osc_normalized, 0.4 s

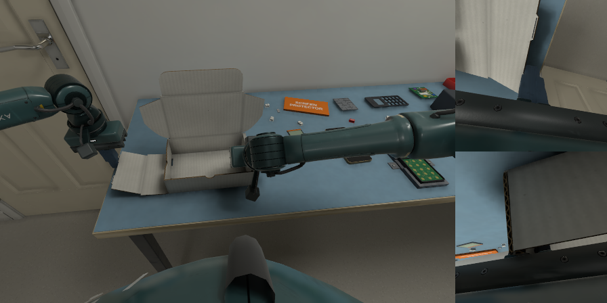R 510 -18 25, 63 15 -76, -19 98 3, 9. L 456 327 38, 5 -2 -100, -20 98 -3, 0. Base. Head 4 46. Camera 109 6 460, 69 5 -72, 7 -100 0

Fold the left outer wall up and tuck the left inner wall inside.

[0.000, 0.004, -0.012, -0.052, -0.011, -0.001, 0.88, 0.023, -0.149, 0.142, -0.326, -0.294, 0.048, 0.73, 0.000, 0.000, 0.000, 0.000, 0.000]
